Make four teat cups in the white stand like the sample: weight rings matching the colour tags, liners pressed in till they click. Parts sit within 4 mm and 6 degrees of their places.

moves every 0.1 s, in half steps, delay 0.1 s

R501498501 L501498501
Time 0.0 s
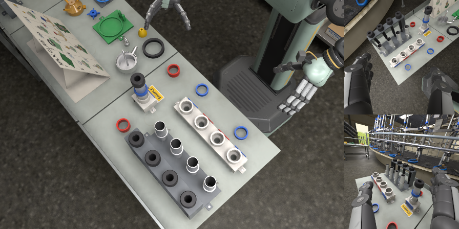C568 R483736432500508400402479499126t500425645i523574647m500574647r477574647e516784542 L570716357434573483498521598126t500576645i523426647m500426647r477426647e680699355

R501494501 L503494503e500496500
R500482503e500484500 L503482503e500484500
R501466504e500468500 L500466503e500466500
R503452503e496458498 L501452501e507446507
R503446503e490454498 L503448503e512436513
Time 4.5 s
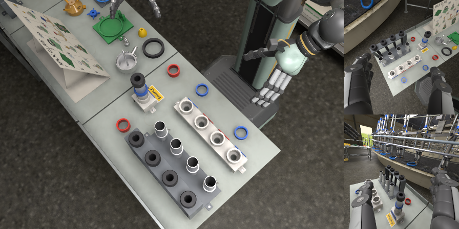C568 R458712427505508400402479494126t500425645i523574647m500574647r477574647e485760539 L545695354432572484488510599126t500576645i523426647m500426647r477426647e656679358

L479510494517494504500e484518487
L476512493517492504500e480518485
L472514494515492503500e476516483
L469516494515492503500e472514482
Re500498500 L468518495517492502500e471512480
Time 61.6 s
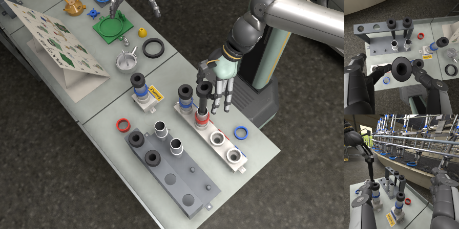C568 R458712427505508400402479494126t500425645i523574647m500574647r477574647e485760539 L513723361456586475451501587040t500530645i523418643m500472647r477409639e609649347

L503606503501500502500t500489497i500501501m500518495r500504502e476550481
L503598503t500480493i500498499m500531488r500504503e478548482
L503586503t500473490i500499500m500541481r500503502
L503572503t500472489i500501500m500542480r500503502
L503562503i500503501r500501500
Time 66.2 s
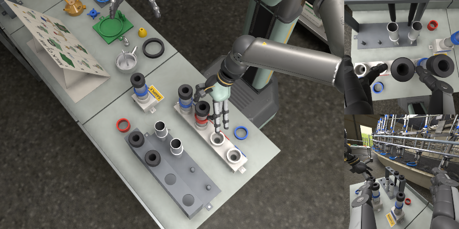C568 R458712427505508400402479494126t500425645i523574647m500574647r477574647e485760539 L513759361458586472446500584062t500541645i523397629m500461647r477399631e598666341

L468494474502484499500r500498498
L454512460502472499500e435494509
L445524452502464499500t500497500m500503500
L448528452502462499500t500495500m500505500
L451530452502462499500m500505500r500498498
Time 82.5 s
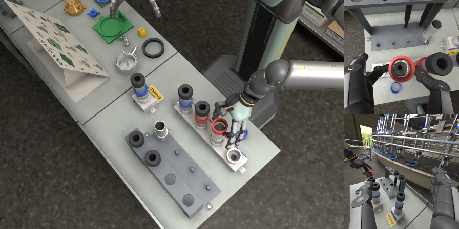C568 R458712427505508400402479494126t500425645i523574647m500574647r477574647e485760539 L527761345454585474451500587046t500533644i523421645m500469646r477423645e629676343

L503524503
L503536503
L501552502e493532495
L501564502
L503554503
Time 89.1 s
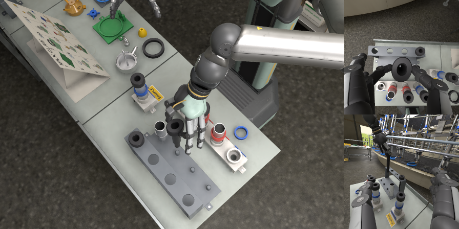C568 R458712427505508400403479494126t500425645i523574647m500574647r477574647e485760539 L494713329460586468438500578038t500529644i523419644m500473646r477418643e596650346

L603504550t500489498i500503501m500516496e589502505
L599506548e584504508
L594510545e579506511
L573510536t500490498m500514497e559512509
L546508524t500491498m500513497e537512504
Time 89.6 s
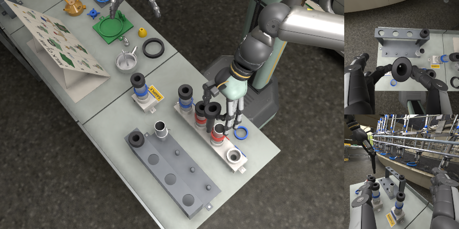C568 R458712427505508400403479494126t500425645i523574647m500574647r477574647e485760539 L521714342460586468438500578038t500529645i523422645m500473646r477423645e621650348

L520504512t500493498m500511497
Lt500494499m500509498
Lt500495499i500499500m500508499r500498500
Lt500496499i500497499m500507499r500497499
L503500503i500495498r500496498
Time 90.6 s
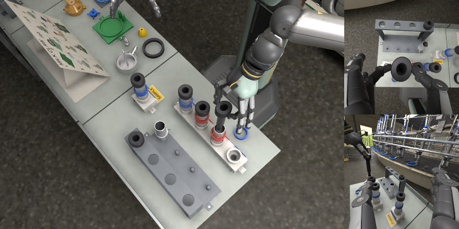C568 R458712427505508400402479494126t500425645i523574647m500574647r477574647e485760539 L527723344461587469438500578041t500530645i523416642m500471647r477415642e625655348

L503604503t500487496m500520494
L504596505t500478492i500502501m500533487r500501501e488550482
L504584505t500472489i500502501m500541481r500502501e489552483
L504574505i500503502r500503502e490540488
L503560503i500504502m500542480r500504502e490538490
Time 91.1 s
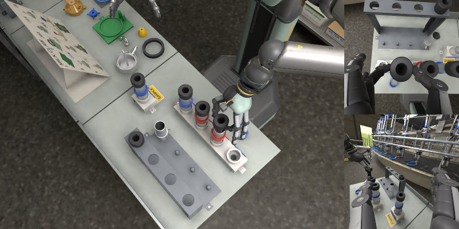C568 R458712427505508400402479494126t500425645i523574647m500574647r477574647e485760539 L527750344461587469438500578040t500529645i523417643m500471647r477417643e622667343

L504550502t500472489e499538493
L506542501t500471489i500503501m500543480r500502501e505530496
L507532499t500470488m500544478r500502501e503522497
L511538501t500468487m500548476
L509538498t500465485m500551473
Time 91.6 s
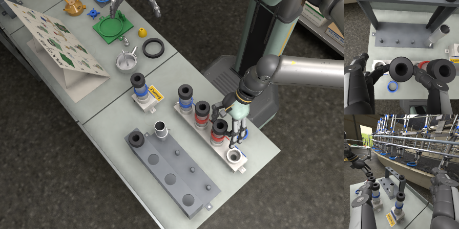C568 R458712428505508400403479494126t500425645i523574647m500574647r477574647e485760539 L527761344459586468438500578042t500530644i523422645m500470646r477421645e622674341

Lt500463483m500554469
Lt500462483m500555468
hold
L509532498
L507518499
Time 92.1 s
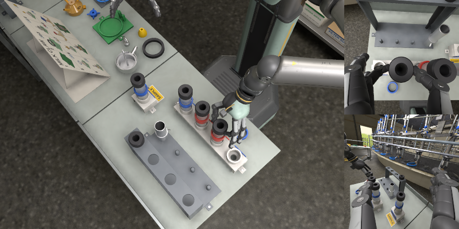C568 R458712428505508400402479494126t500425645i523574647m500574647r477574647e485760539 L527761344459585467438500579043t500530644i523422645m500469646r477422645e622675341

L503502500
L501492502503496497500
L501486502502490499500t500462484m500555470
L501480504500490500500t500464485m500552472
L499478506498492501500t500466487m500551474
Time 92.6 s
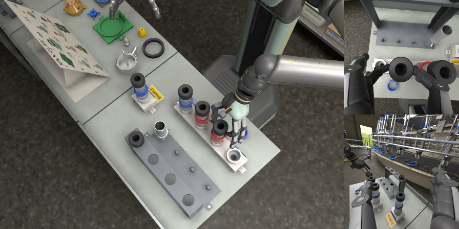C568 R458713427505508400402479494126t500425645i523574647m500574647r477574647e485760539 L527760344462587467435500576044t500531644i523422645m500468647r477422645e620674341

L501484504500494500500t500467488m500549476
Lt500468488m500548477
hold
L501494502t500468488m500547478
hold
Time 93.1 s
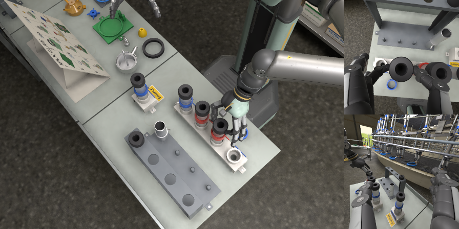C568 R458712427505508400402479494126t500425645i523574647m500574647r477574647e485760539 L527758344463587466432500574045t500531644i523422645m500469647r477422645e618672341

Lt500469489m500546479
L501496504
L501506504
L500516503t500476493m500536487
L501514502t500492498m500513497
L503508503t500501500m500500501
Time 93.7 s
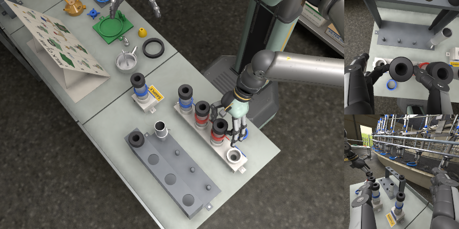C568 R458712427505508400403479494126t500425645i523574647m500574647r477574647e485760539 L527760344463587466432500574045t500532644i523422645m500469647r477422645e617673341

Lm500499500
hold
Lt500501500
Lt500503500m500498500
Lt500507500i500492496m500494500r500492496
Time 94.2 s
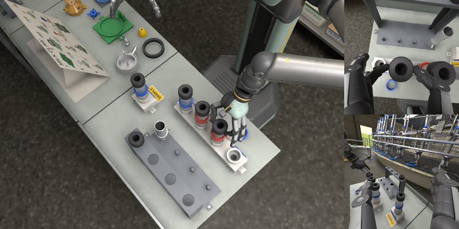C568 R458712427505508400402479494126t500425645i523574647m500574647r477574647e485760539 L527761345463586466432500574050t500534645i523422645m500466647r477422645e617673341

Lt500508500i500486493r500485491
Lt500506500i500486492r500484490
L501496502t500503500i500484490m500499499r500485490
L501484502i500488491r500488492
L498468501i500491493r500492494
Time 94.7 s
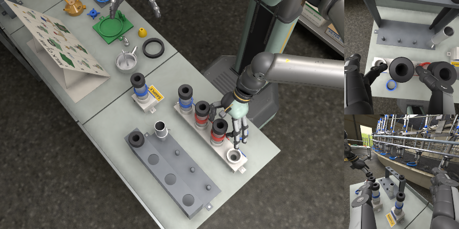C568 R458712427505508400402479494126t500425645i523574647m500574647r477574647e485760539 L527761344463587466432500574063t500541645i523407637m500460647r477406636e617673341

L483456501498504501500e490474503
L464454501500506500500i500496496r500498498
L434468502500510500500
L407486504500514500500t500498500m500502500
L397510510500516500500t500495500i500497497m500505500
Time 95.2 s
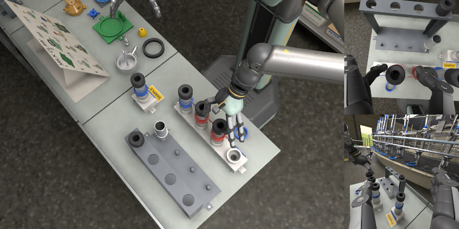C568 R458712427505508400403479494126t500425645i523574647m500574647r477574647e485760539 L519751344461586467436500577062t500541645i523400632m500461646r477398630e612667341

L398522514500518500500
L404534522500518500500t500499500m500500501e410508504
L409540525500518503500t500492499i500498498m500512498r500502502e411514508
L416546527500516503500t500499500i500496497m500501500r500499500
L423548526498514501500t500495500i500497497m500507499r500500501
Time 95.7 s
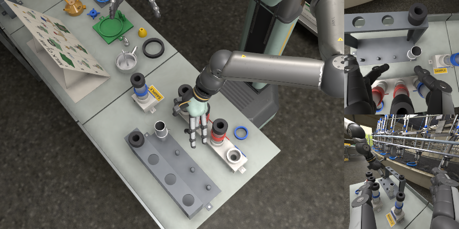C568 R458712427505508400402479494126t500425645i523574647m500574647r477574647e485760539 L492758348457587474449500586053t500537645i523401633m500466646r477398629e587668341

L445538522498510501500t500501501i500496496m500497501r500499499
L466524515i500498498
L488510507r500499499
L500502503501500502500m500498500
hold
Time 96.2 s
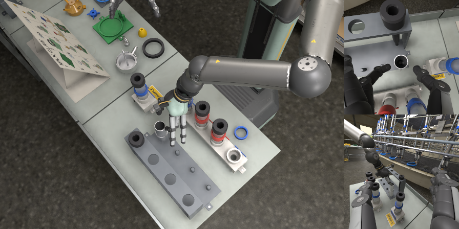C568 R457712427505508400402479494126t500425645i523574647m500574647r477574647e485760539 L478767353455586477455501590050t500535645i523398629m500468647r477397629e573673344

hold
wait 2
L503498500
hold
hold
L503498500
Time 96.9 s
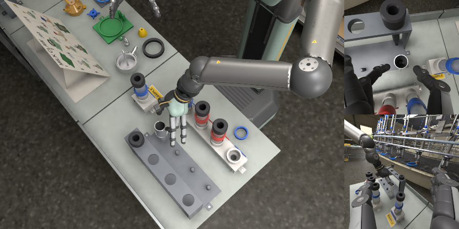C568 R458712427505508400402479494126t500425645i523574647m500574647r477574647e485760539 L478767353455586477455500590051t500535645i523397629m500467646r477397629e574673344

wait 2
L492506496
L484518493
L482534491
L488546492t500498500m500501500
L495542497t500494500m500505500
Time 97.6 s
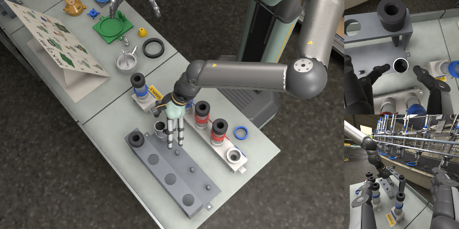C568 R458712427505508400402479494126t500425645i523574647m500574647r477574647e485760539 L475771351455586478455500590051t500535645i523397629m500467646r477397629e571676344

L503532500t500491500m500508500
L504516502t500494500m500505500
Lt500494499m500505500
Lt500498499m500502500
Lt500490497i500503502m500515496r500503502
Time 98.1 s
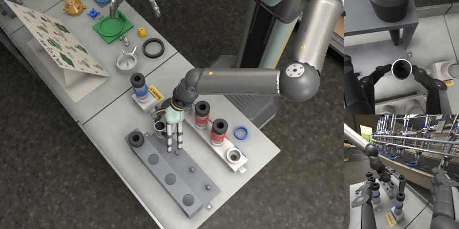C568 R458712427505508400403479494126t500425645i523574647m500574647r477574647e485760539 L474779351455586477455500590038t500529645i523397629m500472647r477397629e569681345

L500496500t500480493i500506505m500529489r500506505
L503482500t500473490i500506505m500538482r500506505
L503466500i500506505r500506505
L501448502i500506505r500506505
L506440501t500477491i500507505m500535484r500507505
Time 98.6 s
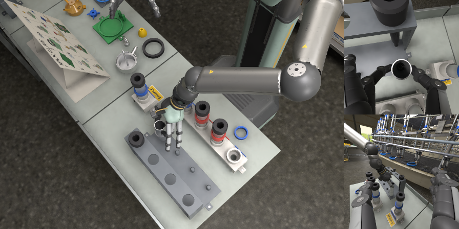C568 R457712427505508400402479494126t500425645i523574647m500574647r477574647e485760539 L474775351455586477456500590033t500526644i523404634m500475646r477403634e570679345

L518446490t500478492i500507504m500534486r500507504
L536462481500498500500t500479492i500507504m500533486r500507504
L559474465500496500500i500507504m500532487r500507504
L577478452500494500500t500480493i500507504m500531487r500507504e574486483
L591482446500492500500i500507504r500507504e585490484
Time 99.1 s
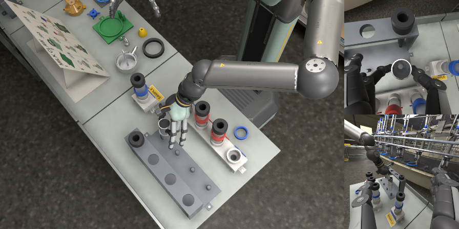C568 R457713427505508400402479494126t500425645i523574647m500574647r477574647e485760539 L481764346455586477454500589033t500526644i523413641m500475646r477413641e580673342

L591482447500490500500i500506503r500506503e591496488
L591484446500490500500i500505502r500505502e590498493
L589486448500490500500e591506498
L588484446500490500500e592510502
L589484445499492498500e589510507
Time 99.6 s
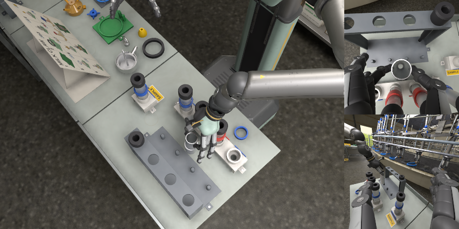C568 R458712427505508400402479494126t500425645i523574647m500574647r477574647e485760539 L505760332457586473447500585033t500526644i523422645m500475646r477422645e605672340

L586484447499492498500e585510513
L580486453500494500500e577516515
L559488467500496500500
L538492480
L516496492
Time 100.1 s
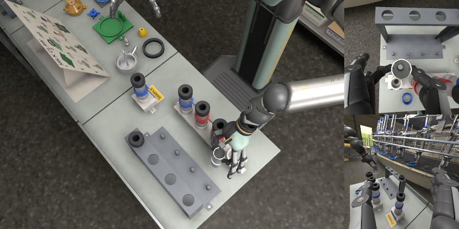C568 R458712427505508400403479494126t500425645i523574647m500574647r477574647e485760539 L527757318459586470441500581033t500526644i523423645m500475646r477423645e628675343

hold
L500496503500498500500
hold
hold
hold
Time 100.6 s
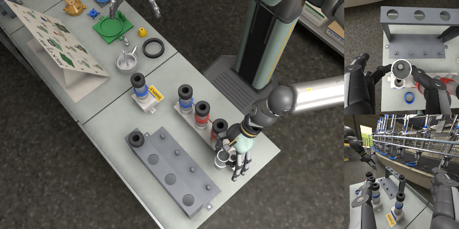C568 R458712427505508400402479494126t500425645i523574647m500574647r477574647e485760539 L528757317459586470441500580033t500526644i523423645m500475646r477423645e630676344

hold
hold
hold
L501496504
hold
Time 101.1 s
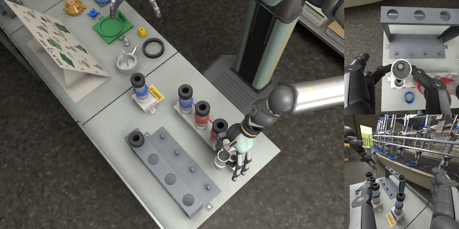C568 R458712427505508400402479494126t500425645i523574647m500574647r477574647e485760539 L529757317459586470441500580033t500526644i523423645m500475646r477423645e630676344

hold
hold
L514498511
L532498526
L555500542
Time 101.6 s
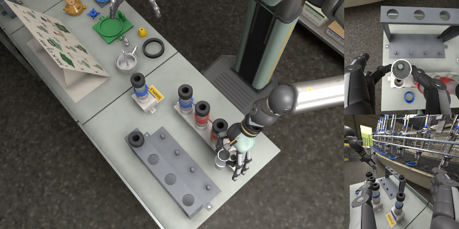C568 R458712427505508400402479494126t500425645i523574647m500574647r477574647e485760539 L530757318459586470441500580033t500526644i523423645m500475646r477423645e631676344

L570504551
L556512540
L529520523
L510526510
L501528504
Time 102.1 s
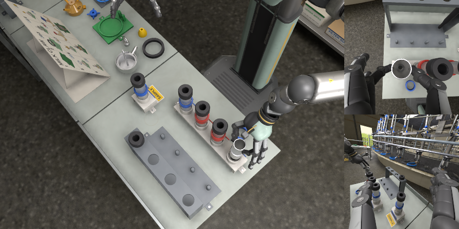C568 R458712427505508400403478494126t500425645i523574647m500574647r477574647e485760539 L543760327459586470441500580033t500526644i523423645m500475646r477423645e645682350

L500530503
L498532504t500485496m500524492
L501524504t500495499m500508498
L503510503t500501500m500499500
L501502502
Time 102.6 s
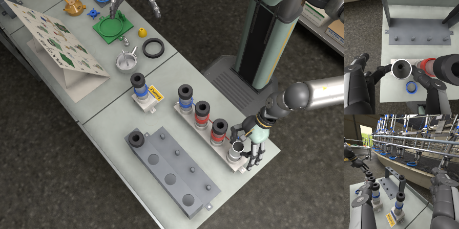C568 R458712427505508400403479494126t500425645i523574647m500574647r477574647e485760539 L542768327459586470441500581034t500526645i523423645m500474646r477423645e644684349

L500498503
Lt500501500m500500499
Lt500503500m500498500
Lt500508500i500492496m500494500r500492496
Lt500508500i500486493m500494500r500486492
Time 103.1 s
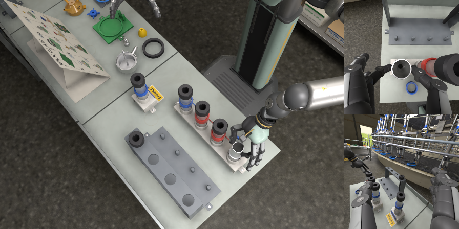C568 R458712427505508400402479494126t500425645i523574647m500574647r477574647e485760539 L542769327459586470441500580039t500528645i523423645m500472646r477423645e644684349

Lt500505500i500486492m500496500r500486492
Li500487491r500487492
L503494503t500502500i500488491m500498500r500490494
L504484505t500505500m500495500r500492494
L510480510t500506500m500494500r500493495
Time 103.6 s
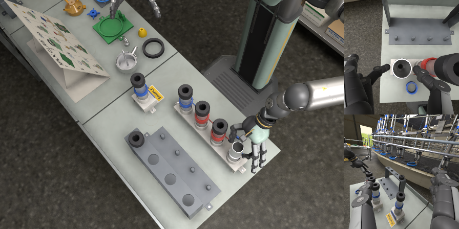C568 R458712427505508400402479494126t500425645i523574647m500574647r477574647e485760539 L543768328459586470441500580051t500535645i523405635m500466646r477404635e644684349

L519496520499496498500i500496497
L524522532500492497500
L526554548503486497500r500496496
L527576561503480497500
L522584568505478496500
